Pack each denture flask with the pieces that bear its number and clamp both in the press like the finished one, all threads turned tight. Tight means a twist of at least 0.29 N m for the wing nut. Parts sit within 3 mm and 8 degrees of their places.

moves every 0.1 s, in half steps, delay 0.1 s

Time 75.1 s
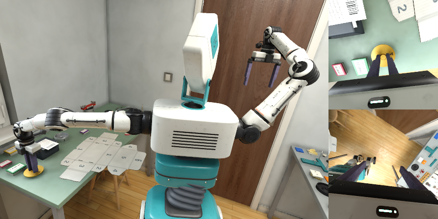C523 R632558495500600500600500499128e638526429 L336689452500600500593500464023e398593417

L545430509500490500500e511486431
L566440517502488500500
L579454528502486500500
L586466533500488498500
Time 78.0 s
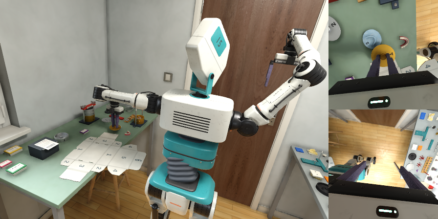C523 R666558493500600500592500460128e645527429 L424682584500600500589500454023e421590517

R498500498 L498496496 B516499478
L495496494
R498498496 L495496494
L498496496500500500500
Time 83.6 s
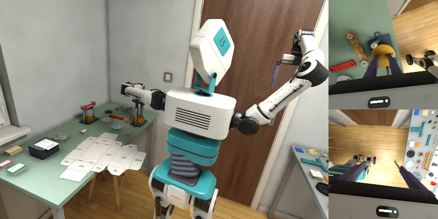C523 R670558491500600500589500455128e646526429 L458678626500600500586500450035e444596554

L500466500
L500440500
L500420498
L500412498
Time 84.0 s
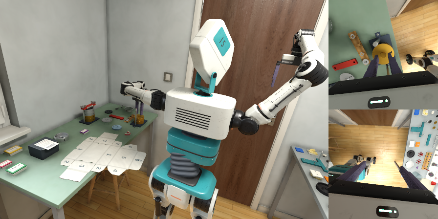C523 R670558491500600500589500455128e646526429 L458666626500600500586500449035e443594552

L500412500
L502426500
L502444500
L500466500
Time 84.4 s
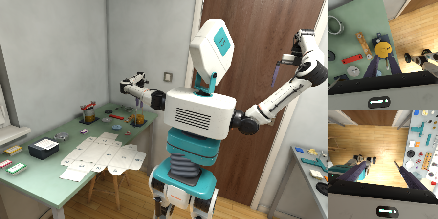C523 R670558491500600500589500455128e646526429 L458651626500600500586500450035e443591553

hold
L500498502
hold
hold
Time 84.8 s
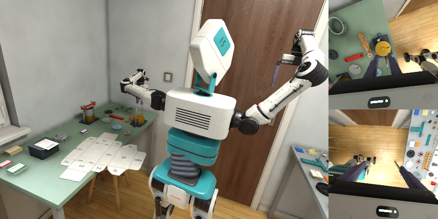C523 R670558491500600500589500455128e646526429 L458648626500600500586500450035e444590553

B498500500
B494500499
B487500498
B480500497
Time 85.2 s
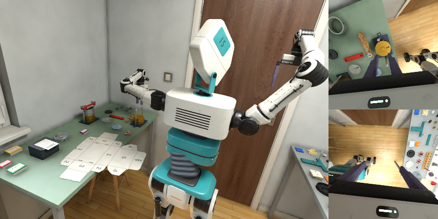C523 R669558489500600500589500455128e644526427 L458648625500600500586500449035e443590551

B473500496
B467500496
B461500495
B456500494
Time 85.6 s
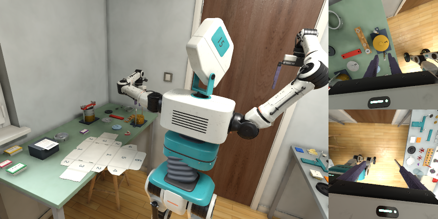C523 R664558477500600500589500454128e638526413 L454648615500600500586500448035e438590540

B450501493
B446501492
B442500492
B438500491
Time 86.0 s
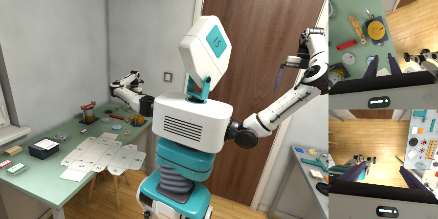C523 R652558450500600500588500452128e626526390 L446648594500600500584500446035e429590521

B434501491
B432501490
B431500490
B429500490
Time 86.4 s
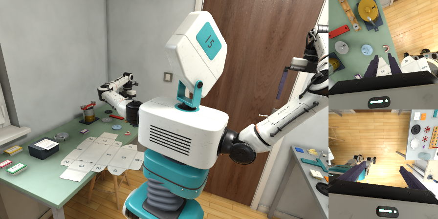C523 R640558424500600500586500449128e610526361 L437648573500600500583500444035e417590498

B428501490
B429501490
B430501490
B431501491
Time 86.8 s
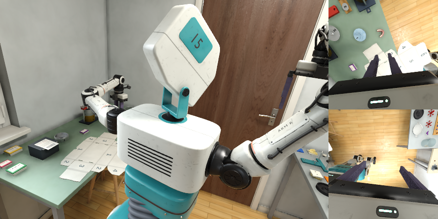C523 R624558393500600500585500447128e592526331 L426648548500600500581500442035e403590474

B433500491
B436500491
B439501491
B442501492
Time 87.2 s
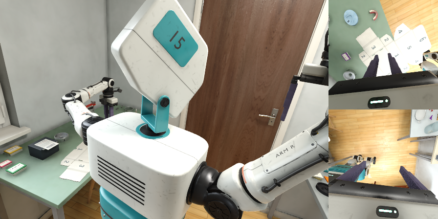C523 R609558365500600500583500444128e575526304 L416648526500600500579500439035e391590453

B447500492
B452500493
B457500494
B463500495
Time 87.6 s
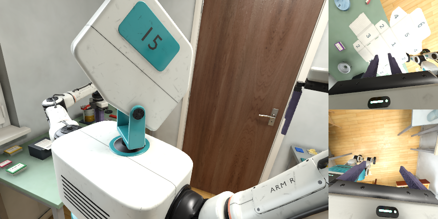C523 R596558343500600500582500442128e562526284 L407648508500600500578500437035e381590437

B469500496
B475500497
B482500497
B489500498
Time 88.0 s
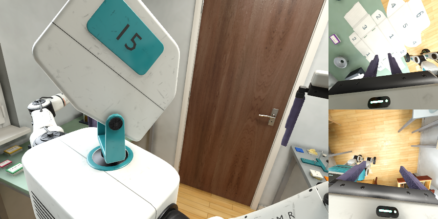C523 R589558331500600500581500441128e555526274 L401648498500600500577500437035e375590428

hold
B502500507
B509500519
L498502500 B515501534
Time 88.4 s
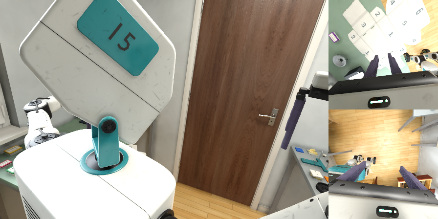C523 R588558332500600500582500442128e556526276 L399648497500600500578500437035e373590427

R500500504 B521501547
R499500506 L496502500500498500500 B526501557
B530502565
B532502570
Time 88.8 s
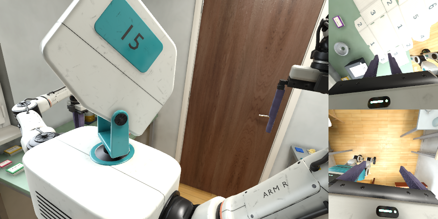C523 R590558360500600500590500456128e568526303 L377648494500600500587500451035e361590419

B533502571
B532502569
B530502565
B526502558
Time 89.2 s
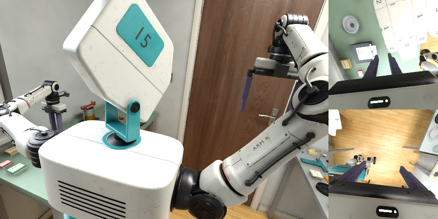C523 R585558399500600500597500476128e576526338 L349648484500600500596500470035e349590408

B521501547
B515501535
R502500496 L502498500 B509500521
B505500507
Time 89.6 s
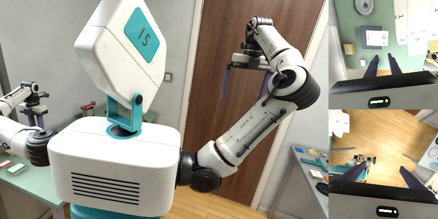C523 R578558423500600500599500489128e577526357 L332648475500600500599500484035e344590401

R504500496 L504498502 B509500499
B521500496
L500502504500502500500 B535500496
B546500495
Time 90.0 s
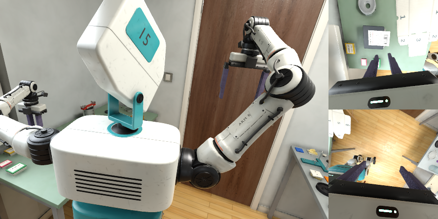C523 R579558430500600501599500489128e578526364 L334647484500600501598500483035e345590410

B554499494
B560499493
B562500493
L500502502 B561500493
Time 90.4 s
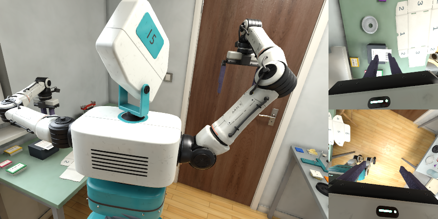C523 R584558450500600500599500487128e581526387 L339648509500600501598500481035e350590438

B557500493
B551500494
B541500495
B530499497
